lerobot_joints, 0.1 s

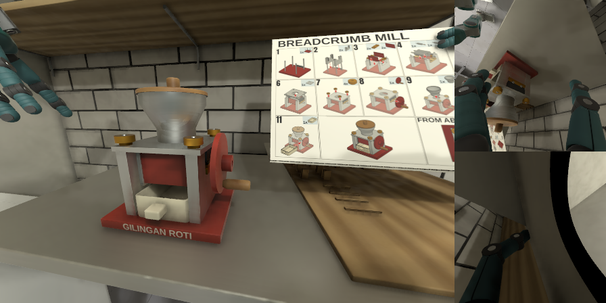R joints 10 77 22 54 -5 97 49, 375 -558 321, 43 85 30, -80 20 56, 0, tips 0 -7 144, 12 5 146, -12 8 147. L joints 98 64 -71 82 -63 78 50, 542 160 193, 7 -42 -91, 98 18 -1, 126, tips 0 75 146, 12 -74 146, -12 -74 147. Torso joints 480. Base. Head -20 14. Camera 196 -32 185, 91 -33 -24, -34 -94 0
{"right_j1.pos": 10.2, "right_j2.pos": 76.9, "right_j3.pos": 21.7, "right_j4.pos": 54.3, "right_j5.pos": -5.0, "right_j6.pos": 97.1, "right_j7.pos": 48.8, "right_grip.pos": 0, "right_thumb_x.pos": 0.0, "right_thumb_y.pos": -7.0, "right_thumb_z.pos": 144.4, "right_index_x.pos": 11.5, "right_index_y.pos": 5.1, "right_index_z.pos": 145.8, "right_middle_x.pos": -11.5, "right_middle_y.pos": 7.7, "right_middle_z.pos": 146.9, "left_j1.pos": 98.1, "left_j2.pos": 63.8, "left_j3.pos": -71.3, "left_j4.pos": 82.1, "left_j5.pos": -63.3, "left_j6.pos": 78.1, "left_j7.pos": 50.5, "left_grip.pos": 100, "left_thumb_x.pos": 0.0, "left_thumb_y.pos": 75.2, "left_thumb_z.pos": 145.9, "left_index_x.pos": 11.5, "left_index_y.pos": -73.9, "left_index_z.pos": 146.2, "left_middle_x.pos": -11.5, "left_middle_y.pos": -74.4, "left_middle_z.pos": 146.5, "t1.pos": 480.1, "forward.pos": 0.0, "left.pos": 0.0, "turn_left.pos": 0.0, "pan.pos": -20.0, "tilt.pos": 14.0}

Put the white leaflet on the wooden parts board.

{"right_j1.pos": -6.3, "right_j2.pos": 73.6, "right_j3.pos": 35.4, "right_j4.pos": 64.7, "right_j5.pos": -2.1, "right_j6.pos": 95.6, "right_j7.pos": 49.5, "right_grip.pos": 0, "right_thumb_x.pos": 0.0, "right_thumb_y.pos": 21.0, "right_thumb_z.pos": 127.3, "right_index_x.pos": 11.5, "right_index_y.pos": -14.0, "right_index_z.pos": 136.5, "right_middle_x.pos": -11.5, "right_middle_y.pos": -22.2, "right_middle_z.pos": 126.1, "left_j1.pos": 98.2, "left_j2.pos": 63.8, "left_j3.pos": -71.3, "left_j4.pos": 82.2, "left_j5.pos": -63.3, "left_j6.pos": 78.1, "left_j7.pos": 50.5, "left_grip.pos": 100, "left_thumb_x.pos": 0.0, "left_thumb_y.pos": 75.2, "left_thumb_z.pos": 145.7, "left_index_x.pos": 11.5, "left_index_y.pos": -74.0, "left_index_z.pos": 146.1, "left_middle_x.pos": -11.5, "left_middle_y.pos": -74.5, "left_middle_z.pos": 146.1, "t1.pos": 479.7, "forward.pos": 0.1, "left.pos": 0.0, "turn_left.pos": 0.0, "pan.pos": -20.0, "tilt.pos": 14.0}
